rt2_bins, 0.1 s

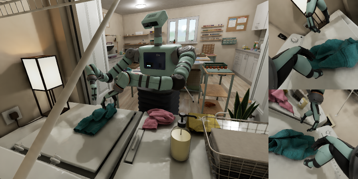R 518 -223 128, 14 2 -99, 63 77 10, 43, tips 13 12 104, 18 67 105, 3 67 106. L 531 -71 102, 5 -4 -100, -73 68 -7, 44, tips 13 -11 105, 18 -68 105, 3 -68 105. Base. Camera 1013 470 470, -76 -55 -35, -57 82 -6

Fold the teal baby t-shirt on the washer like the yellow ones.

0 128 128 128 128 128 128 117 128 128 128 128 128 128 128 128 128 128 128 127 128 128 128 126 128 125 128 128 130 128 128 128 128 128 128 128
